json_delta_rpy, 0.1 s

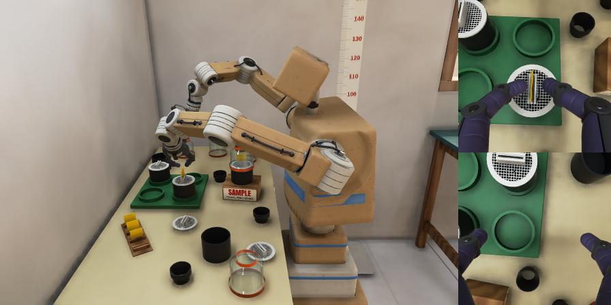R 521 -276 950, 29 1 -96, 2 -100 0, 104, tips 0 -61 146, 0 60 147. L 502 -84 924, -1 -62 -78, -100 -4 4, 16, tips 0 16 146, 0 -16 146. Base. Camera 242 1063 1431, 6 -93 -37, -100 -5 -4

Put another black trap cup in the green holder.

{"right": {"position": {"x": -0.6, "y": 3.2, "z": 0.9}, "rotation": {"roll": 0.1, "pitch": 0.0, "yaw": 0.8}}, "left": {"position": {"x": -3.3, "y": 8.2, "z": 1.8}, "rotation": {"roll": 1.3, "pitch": 1.7, "yaw": 2.8}, "grip": 0.22, "thumb": {"thumb_x": 0.0, "thumb_y": 3.4, "thumb_z": 0.0}, "index": {"index_x": 0.0, "index_y": -3.3, "index_z": 0.0}}}
